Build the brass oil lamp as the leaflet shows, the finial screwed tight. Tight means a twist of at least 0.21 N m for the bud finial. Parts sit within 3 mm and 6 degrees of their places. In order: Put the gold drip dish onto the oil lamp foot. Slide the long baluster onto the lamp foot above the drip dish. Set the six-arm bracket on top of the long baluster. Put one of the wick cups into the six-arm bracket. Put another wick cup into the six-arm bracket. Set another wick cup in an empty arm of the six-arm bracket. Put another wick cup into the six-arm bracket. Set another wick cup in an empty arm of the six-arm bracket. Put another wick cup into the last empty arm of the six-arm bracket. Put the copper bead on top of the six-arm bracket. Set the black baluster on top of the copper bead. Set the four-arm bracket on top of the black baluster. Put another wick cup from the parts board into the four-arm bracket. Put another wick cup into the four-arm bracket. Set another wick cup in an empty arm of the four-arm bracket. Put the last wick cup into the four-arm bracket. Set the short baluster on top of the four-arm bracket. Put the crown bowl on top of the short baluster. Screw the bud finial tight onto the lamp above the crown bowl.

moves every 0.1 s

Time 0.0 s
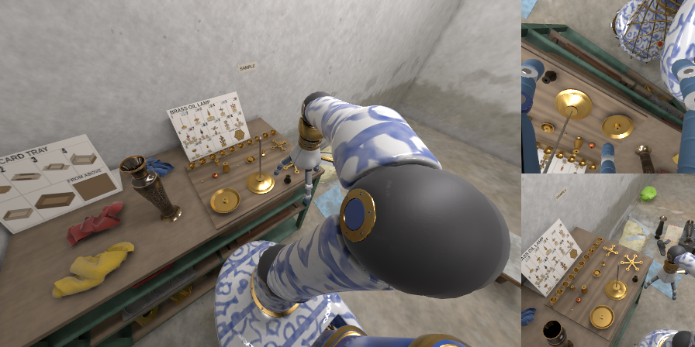C548 R537614343500600500420500439142t500418647i571541647m429541647e534533264

hold
R500497500
R500491500e500491500
R500483500e500482500
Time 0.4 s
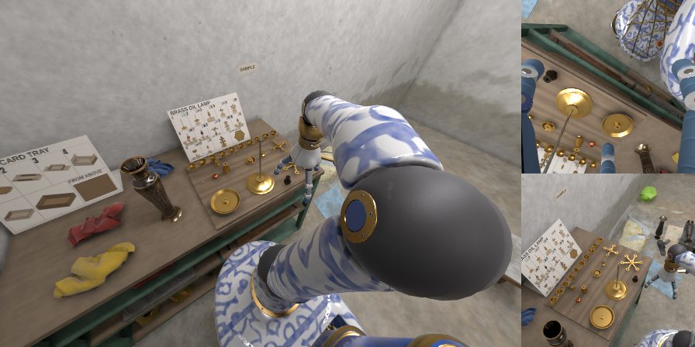C548 R538613343500600500420500439142t500418647i571541647m429541647e535534263

R500477500e500478500
R500473500e501479499
R500475500e500479499
R500479500e500479500
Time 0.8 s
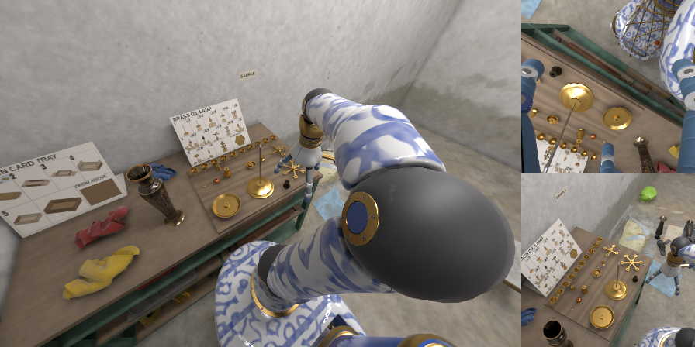C548 R538612343500600500420500439142t500418647i571541647m429541647e535534263

R500480500e500479501
R500483500e499479501
R500489500e499482502
hold
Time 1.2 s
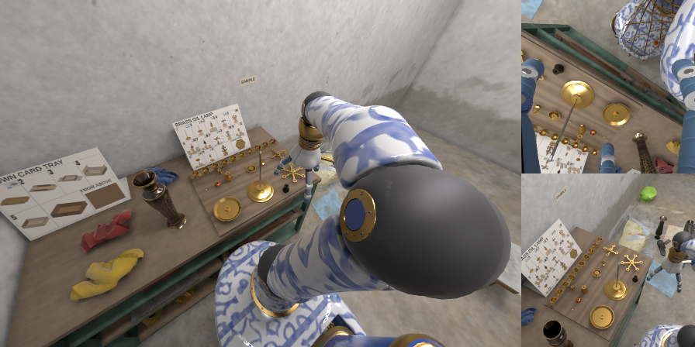C548 R538614343500600500421500439142t500418647i571541647m429541647e534533264

hold
hold
hold
hold
B501498500
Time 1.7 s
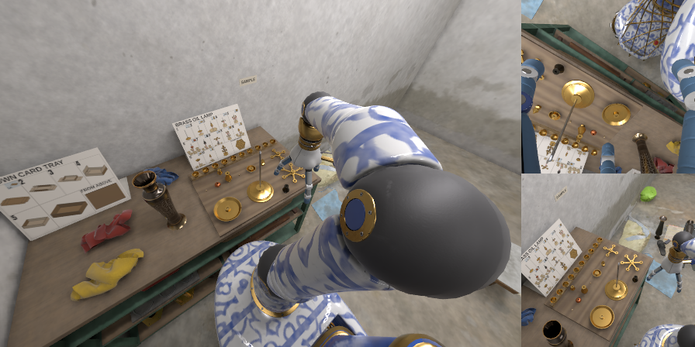C548 R538614343500600500420500439142t500418647i571541647m429541647e534533264

B505490499
B510479497
B515469495
B520460494
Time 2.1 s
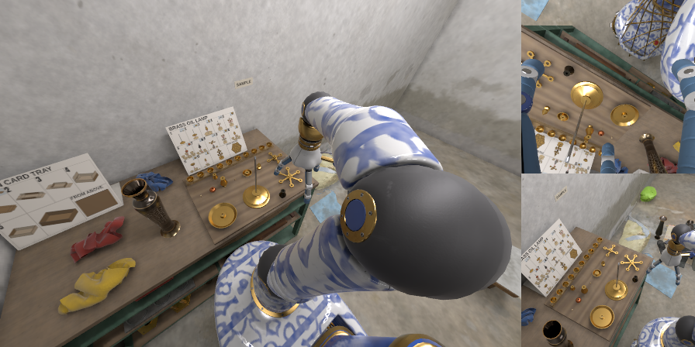C548 R538613343500600500420500439142t500418647i571541647m429541647e533533262

B523452493
B525446492
B527443492
B528443492
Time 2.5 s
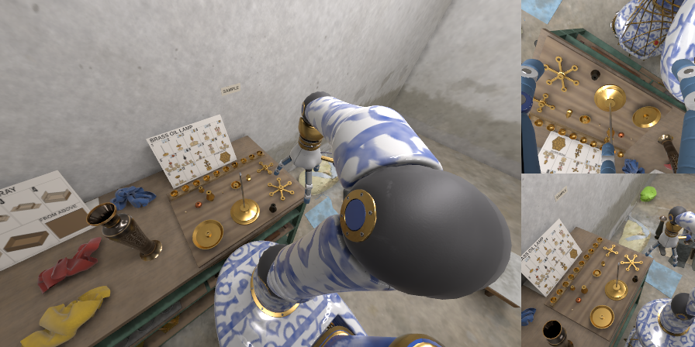C548 R537614343500600500420500439142t500418647i571541647m429541647e533533261

B526446492
B524451492
B520458494
B516467496
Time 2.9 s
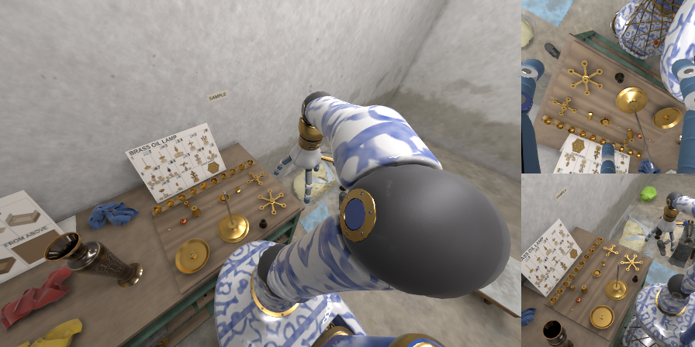C548 R538614343500600500421500439142t500418647i571541647m429541647e533533262

B511478497
B505490498
hold
hold
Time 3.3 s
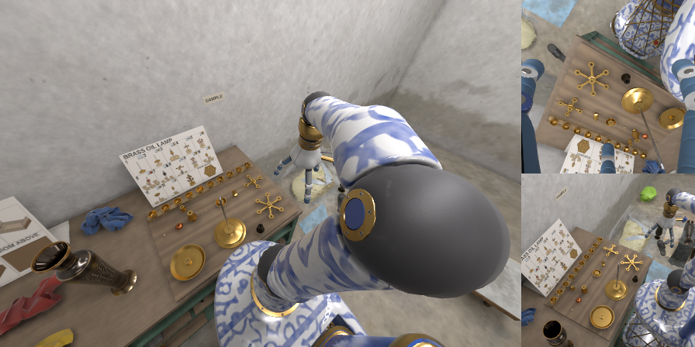C548 R538613343500600500420500439142t500418647i571541647m429541647e534533264

hold
hold
hold
R487499502t500502500i499499500m501499500
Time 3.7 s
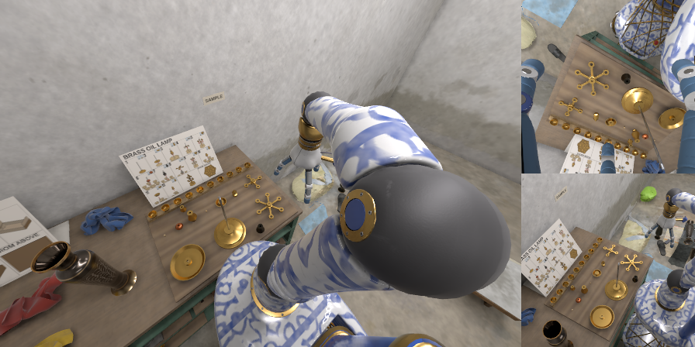C548 R537613343500600500420500439142t500418647i571541647m429541647e534533264

R473498504t500507500i494497500m506497500
R464499504t500512500i490494500m510494500
R461500503t500511500i490495500m510495500
R461500501t500508499i491495499m509495499
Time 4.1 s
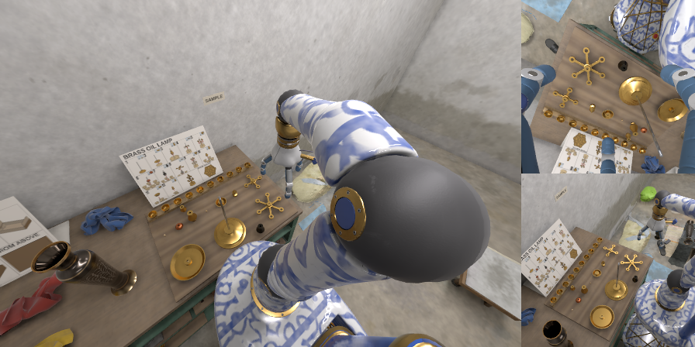C548 R521613345501600500420501439121t500431647i560535647m440535647e533532266

R460500500t500506500i491495500m509495500
R461500498t500505500i491494500m509494500
R461501496t500506500i490494500m510494500
R461502493501498500500t500507500i490494500m510494500
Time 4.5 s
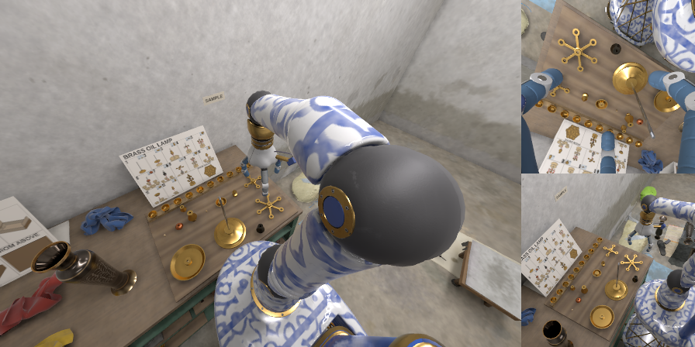C548 R504614343501600500421501439099t500439647i548528647m452528647e530531268

R461502492502496498500t500508500i490494500m510494500
R462503489504494496500t500508500i490494500m510494500
R462504487505492495500t500508500i490494500m510494500
R463505485506491494500t500508500i489494500m511494500
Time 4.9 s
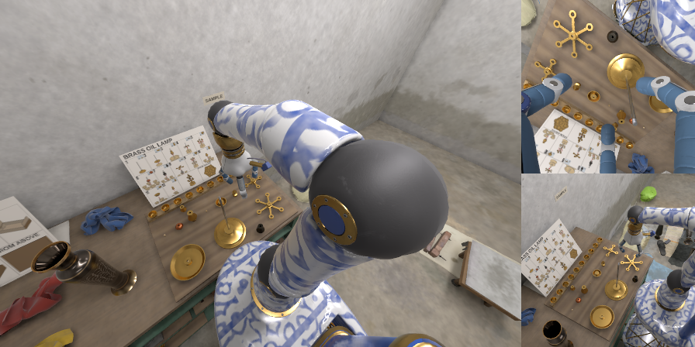C548 R487615338508599507428511432073t500449647i536521647m464521647e528531269

R464507483507490493500t500509500i489494500m511494500
R465509481508489493500t500512500i489494500m511494500
R467511479509488493500t500512500i489494500m511494500
R470513477510487493500t500512500i489494500m511494500
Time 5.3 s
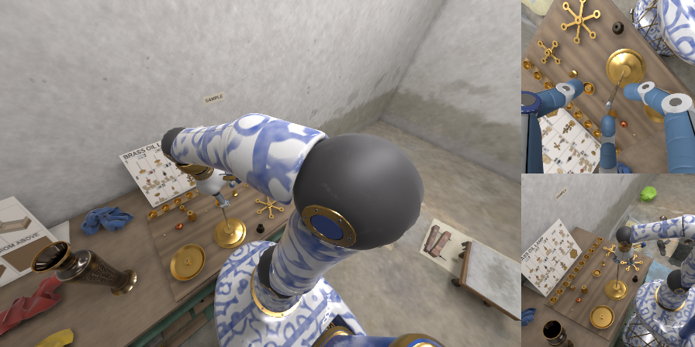C548 R473619330517596522442528423044t500463647i523513647m477513647e525530271

R471515476510487494500t500512500i495497500m505497500
R473517475510487494500t500512500i495497500m505497500
R474518475511487494500t500512500
R476520474512487495500t500507497i487493494m513493494
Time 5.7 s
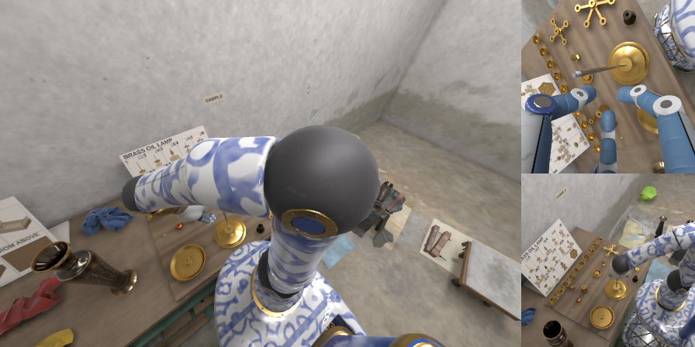C548 R461627319520588542462547420024t500478647i517510647m483510647e518530273

R478522474512487495500t500502500i499499500m501499500
R479523474512487496500t500502501i502501501m498501501
R481524474512487496500
R483526474512487497500t500502500
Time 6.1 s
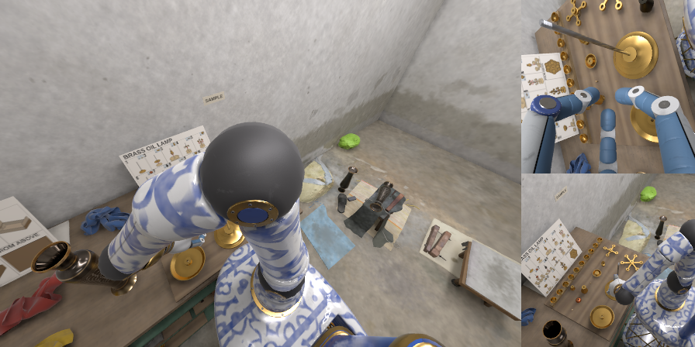C548 R453637308516577562481564425021t500481647i516509647m484509647e503531276

R484527475512487498500
R484528476511487498500
R485529476511488499500
R486530477511489500500
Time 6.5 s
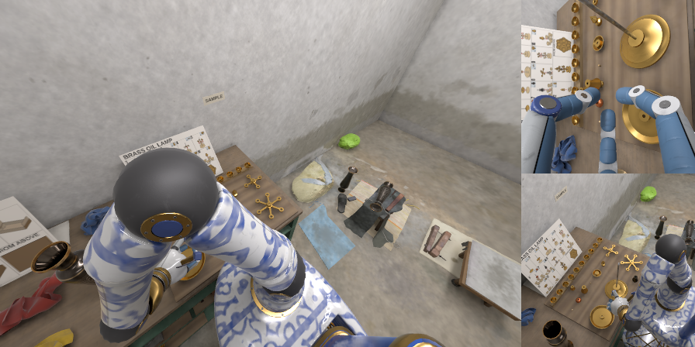C548 R446649298505564576496577436021t500481647i516509647m484509647e482538275

R487531478510489500500
R488532478509490500500
R489532479507492500500e461533474
R489532481505494500500
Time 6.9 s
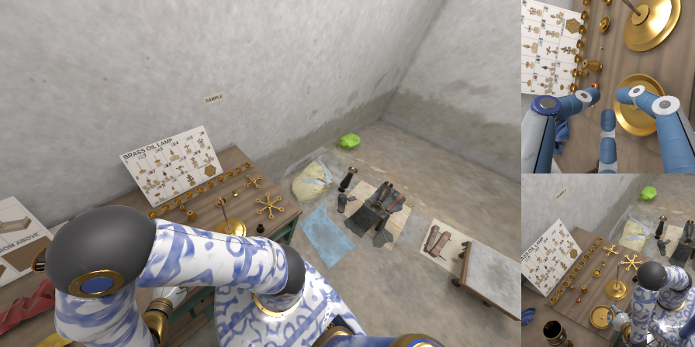C548 R440663289495554584504584446021t500481647i516509647m484509647e461552266

R489533481504495501500
R489533482
R489534483
R489534485
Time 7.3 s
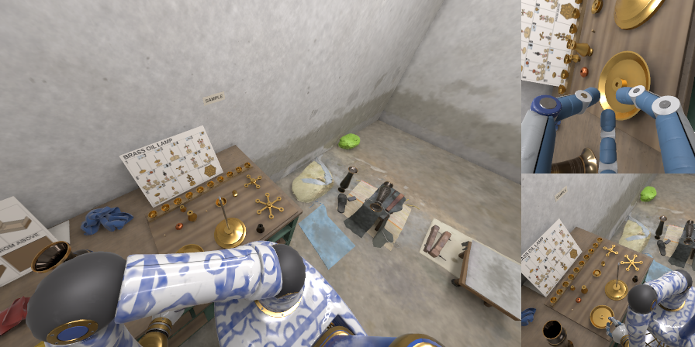C548 R435678281492551586505586449021t500481647i516509647m484509647e449568257

R490534486
R492531489
R493526492
R496515496
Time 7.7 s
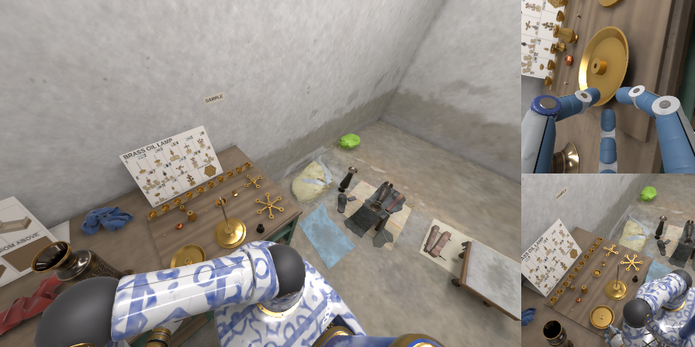C548 R432690277492551586505586449021t500481647i516509647m484509647e443581252

hold
hold
hold
R501509509
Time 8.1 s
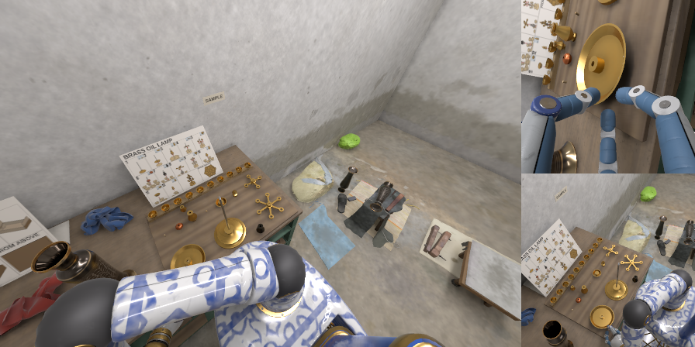C548 R432691277491552585505586449021t500481647i516509647m484509647e443582252

R501518517500500499500
R500519519
R500515516
R500508509
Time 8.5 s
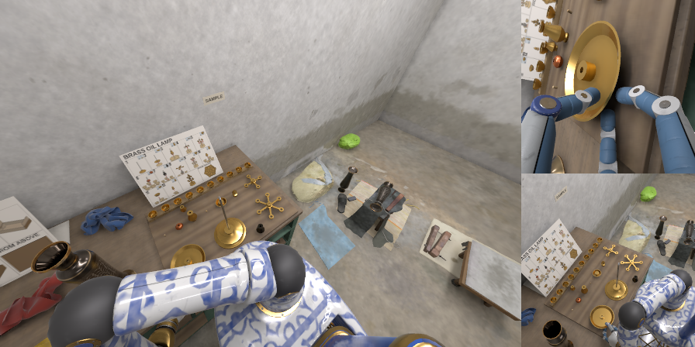C548 R432698285492551585505586449020t500481647i516508647m484508647e440587254

R500502503
hold
Rt500503500i497500500m503500500
Rt500505500i495499500m505499500
Rt500505500i495499500m505499500
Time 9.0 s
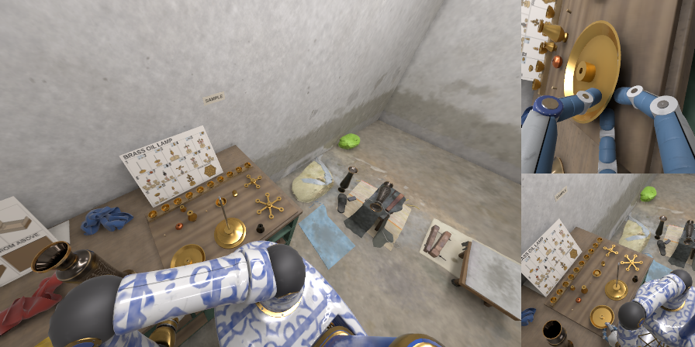C548 R432699285492552585505586449016t500484647i514507647m486507647e440588254

Rt500505500i495498500m505498500
Rt500505500i496498500m504498500
Rt500505500i496497500m504497500
Rt500505500i495497500m505497500
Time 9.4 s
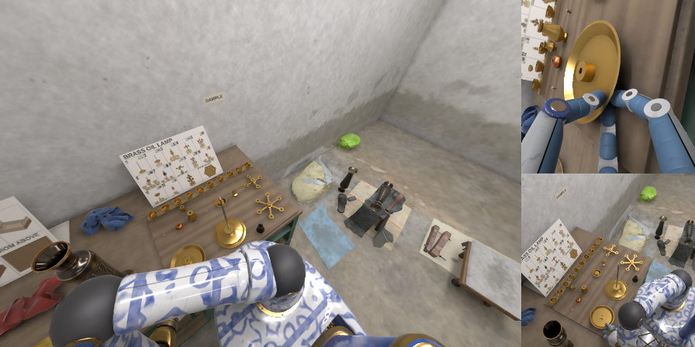C548 R432699285492552585505586449005t500490647i509506647m491505647e440588254

Rt500500499i495497500m501500500
Rt500505498i495496497m505497497
Rt500514492i485490489m516490489
Rt500522487i476485480m525485480
Rt500524484i474484477m527484477
Rt500523485i474484477
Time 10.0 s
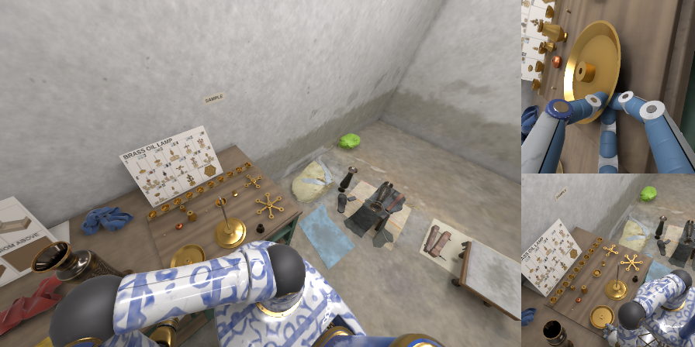C548 R432699285492552585505586449000t500492646i505504646m495503645e440588254

R500498499
R500492499
R500485500
R500477500
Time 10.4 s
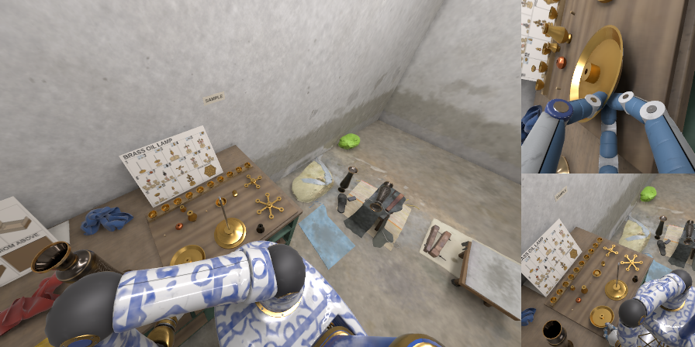C548 R432695285492552585506585448000t500491647i505504646m495504646e441585254

R501471500
R501465502502502501500
R501460507503505501500
R501457512504507500500
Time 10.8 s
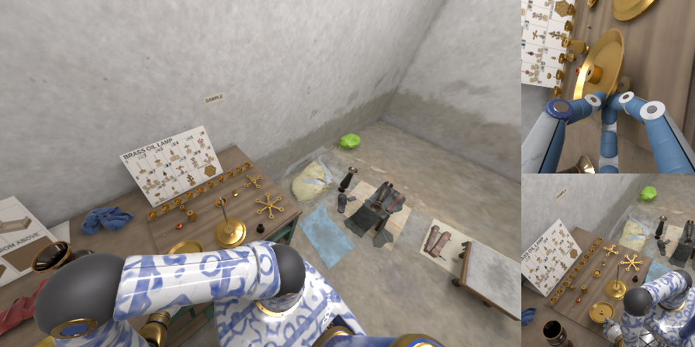C548 R432679287495551586503586449000t500491647i505505646m495504646e446572258

R502455514505508500500
R503456515505508500500
R503457515505509499500
R504457516505509499500
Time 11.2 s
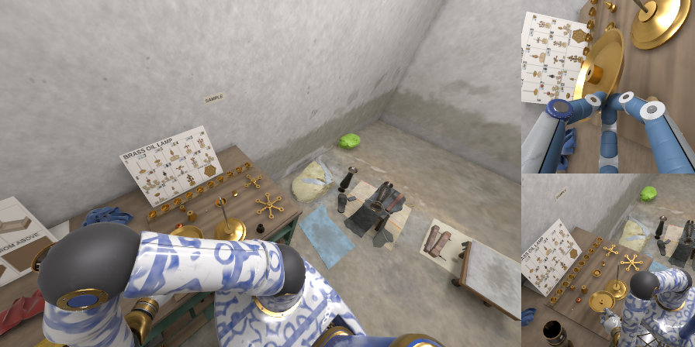C548 R433663293504548588498588452000t500491647i505505646m495504646e454559264

R505457517505509500500
R506457517506509500500
R506458517506510499500
R507459517505510499500
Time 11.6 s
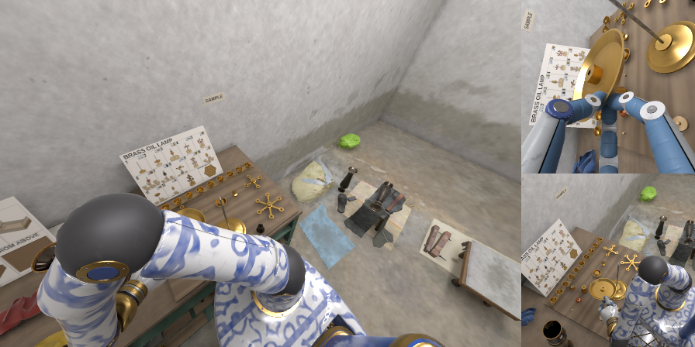C548 R436644300517543589492590458000t500491647i505505646m495504646e464550269

R509459518505510499500
R510460519506509498500
R511461520506509498500
R514463521505509498500
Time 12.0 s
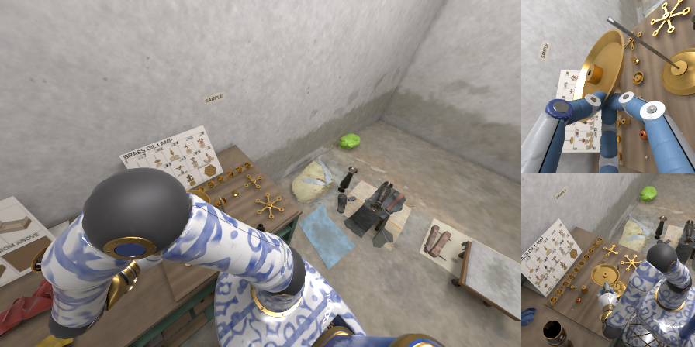C548 R441625310532537587488593465000t500491647i505505646m495504646e473543273

R518465521505509498500
R523470522505508498500
R526477521504507499500
R528488518504506499500
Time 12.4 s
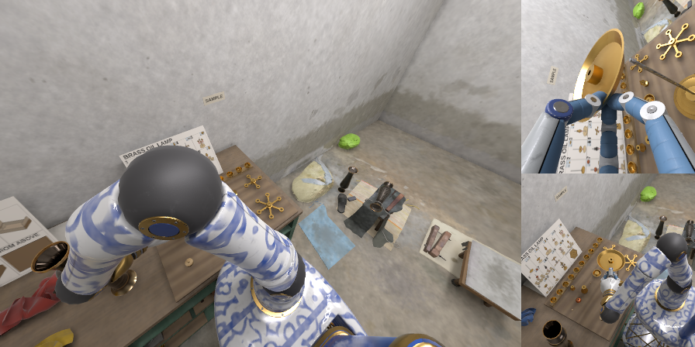C548 R450614318541533585486594470000t500491647i505505646m495504646e483538276

R527498514504505498500
R520506508503504498500
R512508503
R505506500
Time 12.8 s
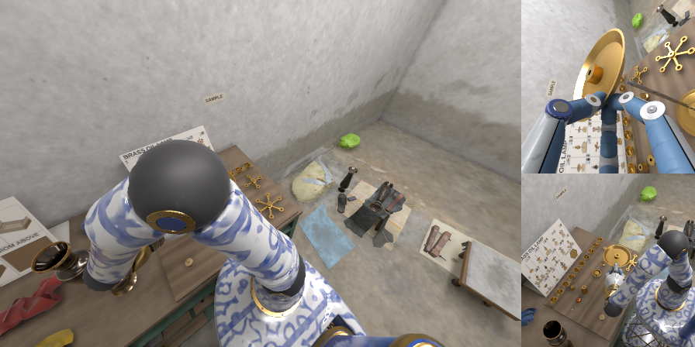C548 R459616322546530584486595474000t500491647i505505646m495504646e485537277

hold
hold
R500499500501501499500
hold
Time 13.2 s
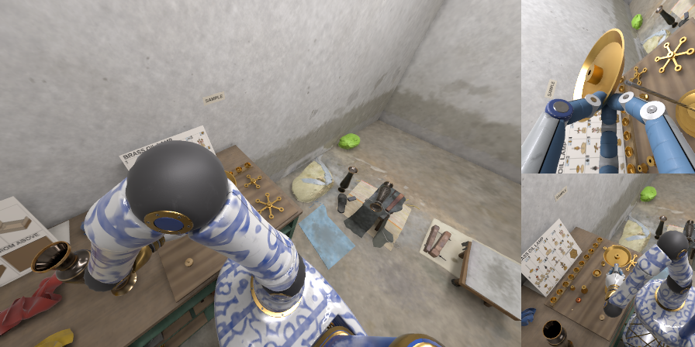C548 R459616322547530583486596474000t500491647i505505646m495504646e484537277

hold
R503508496499500499500
R506517492497500498500
R504518494497500498500
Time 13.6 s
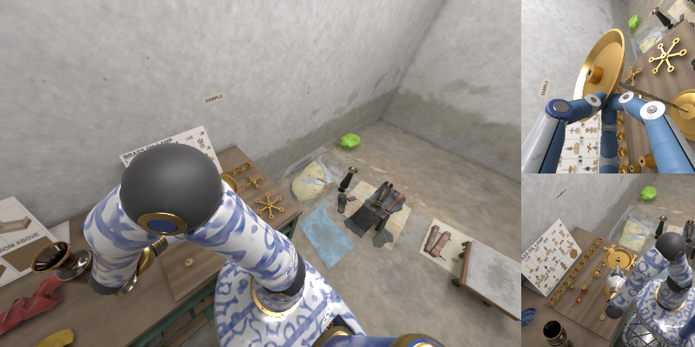C548 R461621320547531582487595471000t500491647i505505646m495504646e482538277

R502516497
R501513499500500499500
R500511500
R500510500
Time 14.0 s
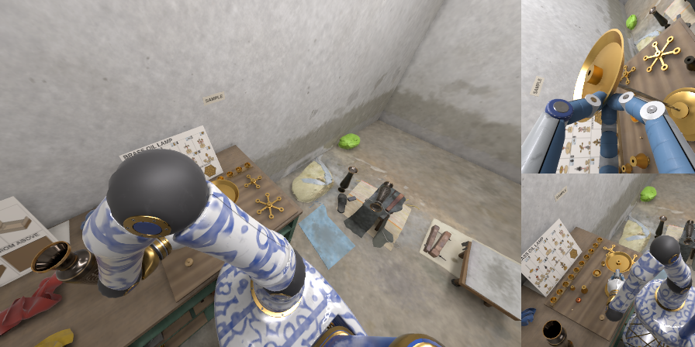C548 R461627320548532582488595470000t500491647i505505646m495504646e478540277

R500510500
R500510500
R500510500
R501510500
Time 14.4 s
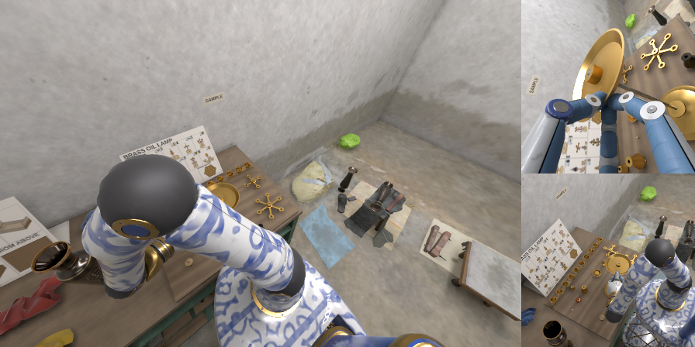C548 R461632320548532582488595470000t500491647i505505646m495504646e474542277

R500509500
R500505499
hold
hold
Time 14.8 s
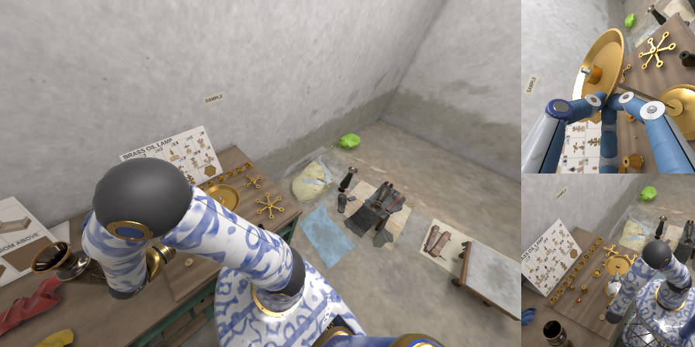C548 R461634320548532582488595470000t500491647i505505646m495504646e472544277

hold
R500499500500500500500t500512493i486491490m514491490
Rt500501500i499500500m501500500
Rt500499500i501500500m499500500
Rt500499500i501500500m499500500
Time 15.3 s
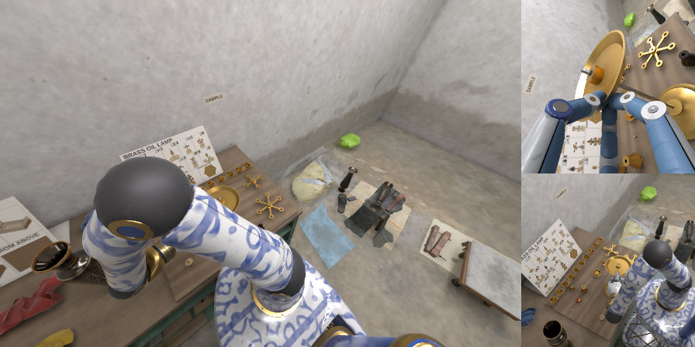C548 R461634320548532582488594470002t500490648i506506647m493506646e472543278

Rt500499499i501500499m499500499
Rt500498499i502500499m498501499
Rt500495499i506502500m496502500
Ri507501500m495501500
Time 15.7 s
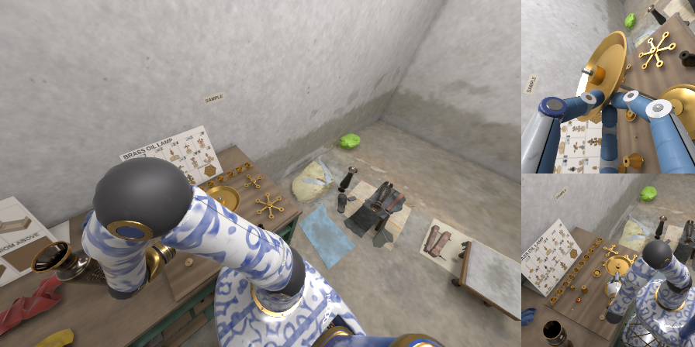C548 R461634320548532582488595470010t500485646i510508646m491508646e472544278

Rt500498500i507500500m495501501
Ri505499500m495500501
R500504500501500501500t500501500i504498500
R500512499504500502500i502496500
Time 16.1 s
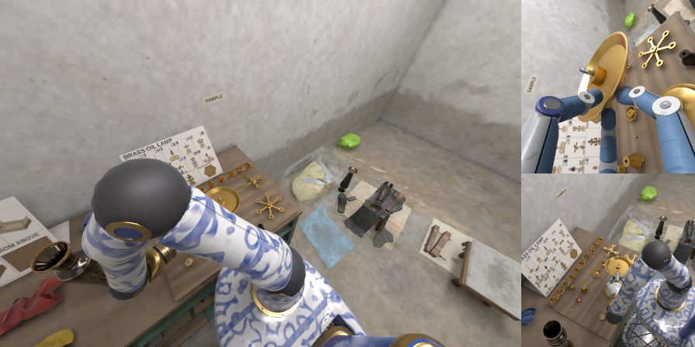C548 R461636320547531582487595471018t500485646i516509647m485508647e471544278

R500521499505500502500m500499500
R500530500i499497500m501499500
R500536500i498497500
R500540500i497497500m502499500
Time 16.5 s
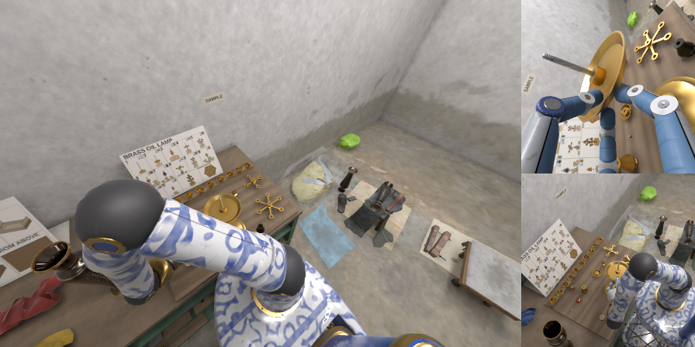C548 R461649320547528584486596475016t500485646i516507647m486508647e460553277

R500541500
R500541500i497499499
R500542500
R500541500
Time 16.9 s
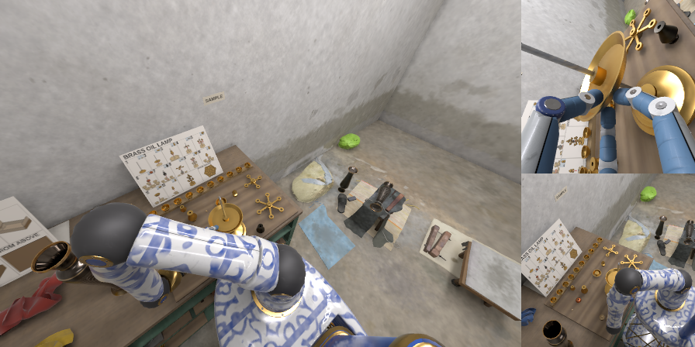C548 R461668320547528583486596475014t500485646i513507647m487507647e447568277

R500541500
R500540500e482536503
R500535500
R500527500
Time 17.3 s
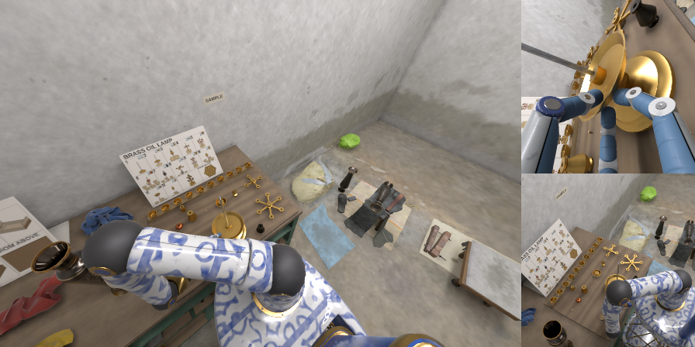C548 R461683320547528583486596475014t500485646i513508647m487508647e439584277

R500520500
R501517500
R501512500
R500505500
